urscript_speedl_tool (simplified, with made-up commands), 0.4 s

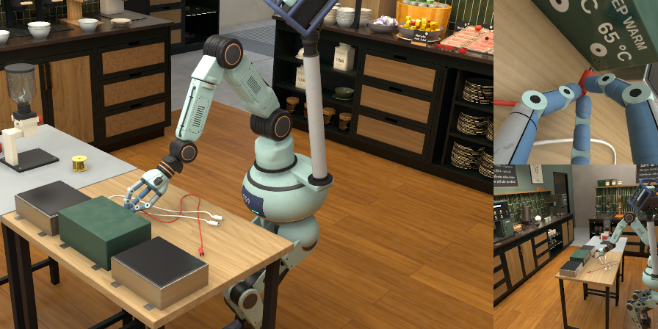R -326 954 1797, -60 64 -47, -77 -32 55, 8, tips 0 -2 146, 17 9 146, -6 14 144. Base. Camera 1796, 2 40 92, 100 -4 0

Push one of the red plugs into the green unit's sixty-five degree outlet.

speedl(in_tool([0.001, 0.001, 0.005, 0.00, 0.00, 0.00]), a=5)
rq_move(246)
set_thumb([0.000, 0.000, 0.000])
set_index([0.000, 0.000, 0.000])
set_middle([0.000, 0.000, 0.000])
set_base([0.000, 0.000, 0.000])
